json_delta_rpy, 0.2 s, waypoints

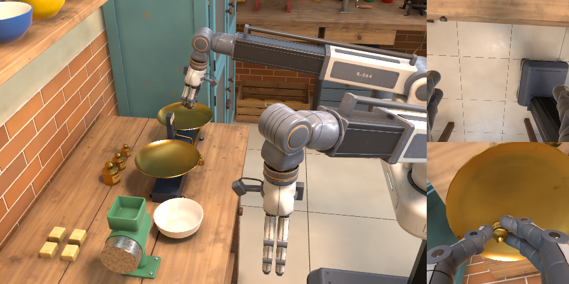R 776 -200 166, 21 -6 -97, 27 96 0, 9, tips 0 -13 145, 12 10 146, -12 15 147. L 462 520 284, 0 0 -100, 0 -100 0, 126, tips 0 75 145, 12 -74 147, -12 -74 147. Camera 479 1120 896, 14 -82 -55, -99 -15 -1

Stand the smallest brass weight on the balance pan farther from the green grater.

{"right": {"position": {"x": -0.1, "y": 0.3, "z": -0.1}, "rotation": {"roll": 0.0, "pitch": -0.2, "yaw": 0.1}, "grip": 0.00, "thumb": {"thumb_x": 0.0, "thumb_y": 10.3, "thumb_z": -4.4}, "index": {"index_x": 0.0, "index_y": -6.6, "index_z": -2.2}, "middle": {"middle_x": 0.0, "middle_y": -9.8, "middle_z": -3.9}}, "left": {"position": {"x": -0.4, "y": 0.3, "z": -0.2}}}
